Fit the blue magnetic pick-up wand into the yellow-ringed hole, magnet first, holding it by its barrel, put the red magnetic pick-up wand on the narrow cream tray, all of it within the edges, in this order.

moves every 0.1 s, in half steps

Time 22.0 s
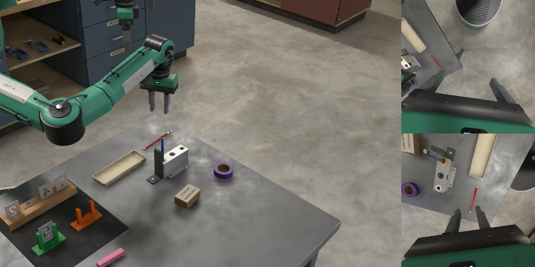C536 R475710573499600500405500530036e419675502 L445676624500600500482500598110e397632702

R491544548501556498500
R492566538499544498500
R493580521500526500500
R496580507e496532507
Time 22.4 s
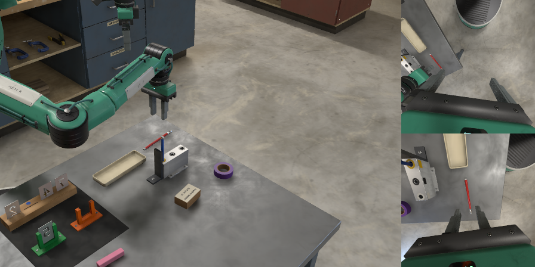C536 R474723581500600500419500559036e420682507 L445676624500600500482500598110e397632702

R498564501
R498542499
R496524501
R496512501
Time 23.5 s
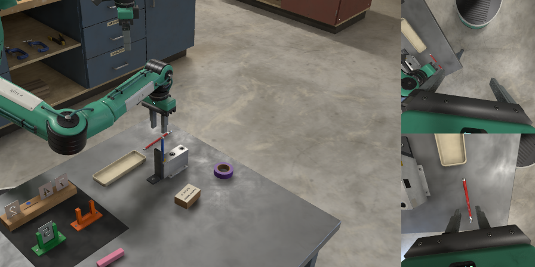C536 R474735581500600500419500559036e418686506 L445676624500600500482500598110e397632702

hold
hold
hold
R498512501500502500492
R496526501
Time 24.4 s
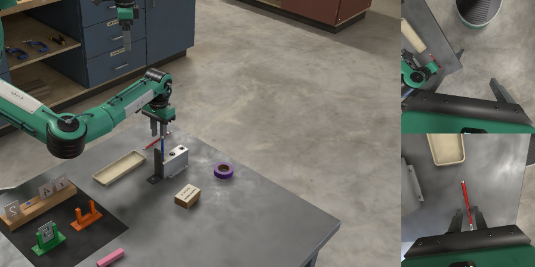C536 R474743580500600499421500561028e417690507 L445676624500600500482500598110e397632702

R498514501
R498506501
hold
hold
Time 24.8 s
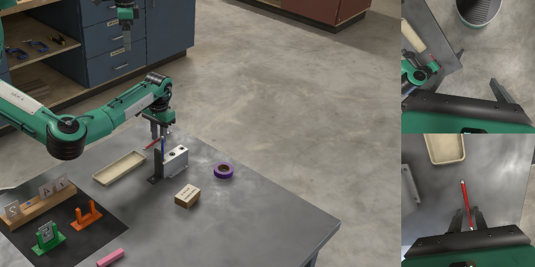C536 R474746580500600499421500561028e417691507 L445676624500600500482500598110e397632702

R499498502500502500472
hold
hold
R496498501
hold
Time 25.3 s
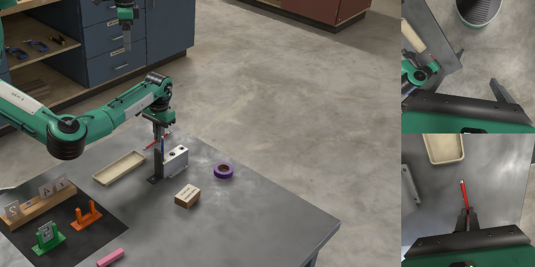C536 R474746581500600499421500561007e417691507 L445676624500600500482500598110e397632702

hold
hold
R498480501
R498460499
R490438486
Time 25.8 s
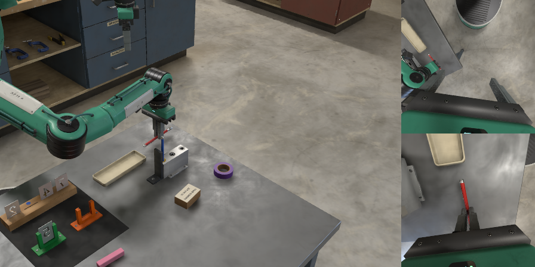C536 R473741580500600499421500561007e417690506 L445676624500600500482500598110e397632702

R477432471
R460450447502502499500e480478443
R448478425e461486421
R440496413500502500500e449494413
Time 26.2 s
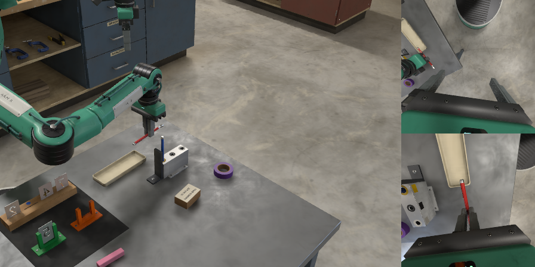C536 R465733568501600500422500562007e412686494 L445676624500600500482500598110e397632702

R438500411e443496416
R438500413501502502500e440492419
R441498415501504502500e437486422
R443502421e436484428
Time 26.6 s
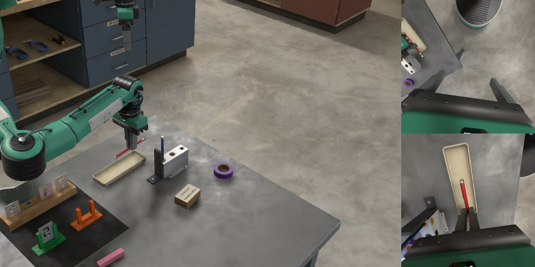C536 R453733550501600500423500564007e399683476 L445676623500600500482500598110e397632702

R450508431
R466516453
R481522478
R493520496
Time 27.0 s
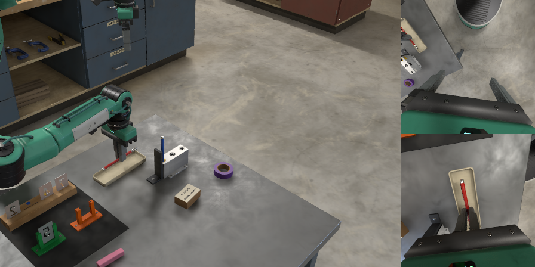C536 R447737541500600500423500564007e390682468 L445676623500600500482500598110e397633702

R498512501
hold
R498498501
hold
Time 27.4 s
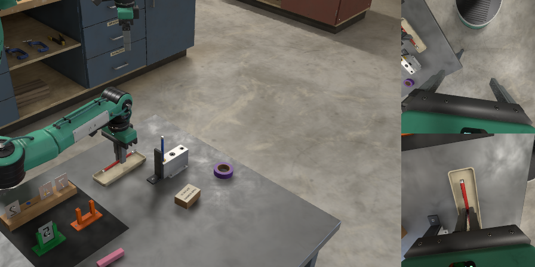C536 R447738541500600500423500564007e390682467 L445676623500600500482500598110e397633702

hold
R496510501500502500500
R496522499
R498526499
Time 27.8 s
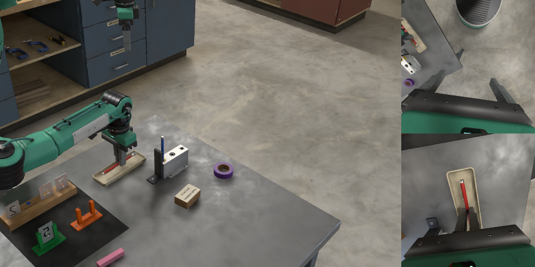C536 R447741541500600500424500564007e389683467 L445676623500600500482500598110e397633702

R498522501
R498516501
R498510501
hold
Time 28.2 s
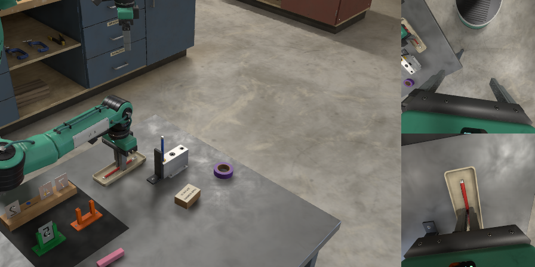C536 R447745541500600500423500564007e389684468 L445676623500600500482500598110e397633702

hold
hold
R499498502499500498510
hold
hold
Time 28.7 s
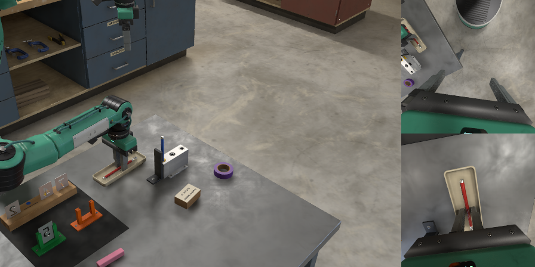C536 R447745541501600500424500564017e389684468 L445676623500600500482500598110e397633702

R496498501
R496490501
R496476501
R498456501
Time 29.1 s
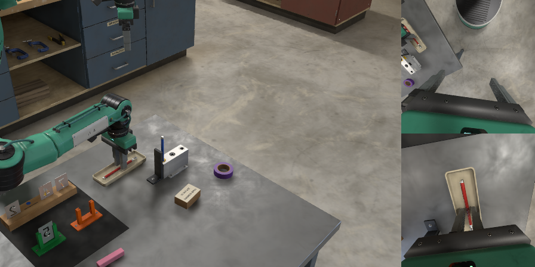C536 R446742541501600500424500564017e389684467 L445676623500600500482500598110e397633702

R497438503
R491426505500500500533
R479420506
R472418506
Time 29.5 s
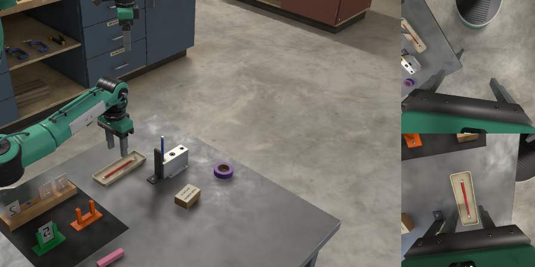C536 R444727541501600500423500564050e389680466 L445676623500600500482500598110e397633702

R470422504e500472494
R472436504
R478456504
R487476504
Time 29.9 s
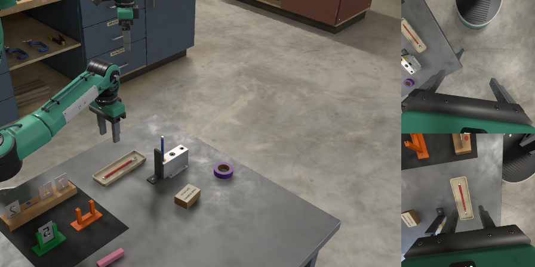C536 R439715542501600500423501564050e389675465 L445676624500600500482500598110e397633702

hold
R499496502
hold
hold
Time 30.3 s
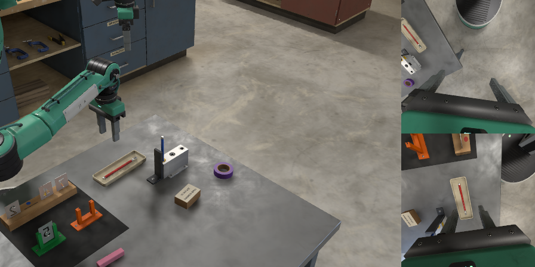C536 R439715542501600500423500564050e389675465 L445676623500600500482500598110e397633702

hold
hold
hold
hold
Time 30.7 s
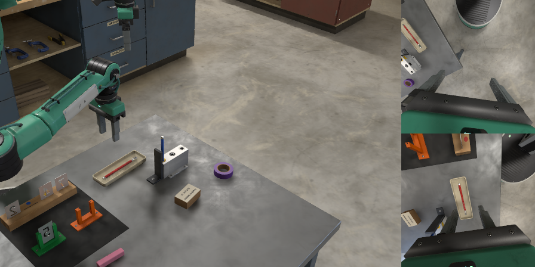C536 R439715542501600500423500564050e389675465 L445676623500600500482500598110e397633702

hold
hold
hold
hold
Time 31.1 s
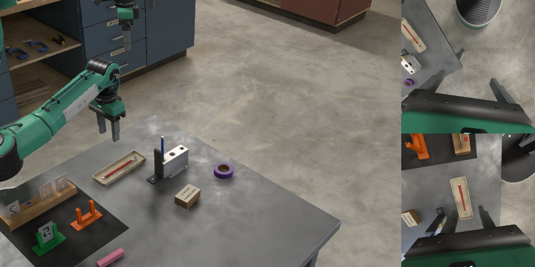C536 R439715542501600500423500564050e389675465 L445676623500600500482500598110e397633702

done
